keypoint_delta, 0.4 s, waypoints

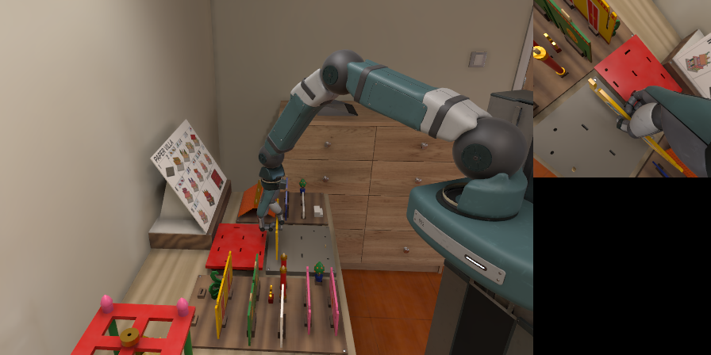R 46 649 1045, 61 80 0, -80 61 0, 0, tips 19 57 116, 22 64 94, 5 67 99. Base. Camera 745, 0 42 91, 100 1 0

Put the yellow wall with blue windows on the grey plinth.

R500508499500500499500500499t501508495i500499501m500499500 B500500500
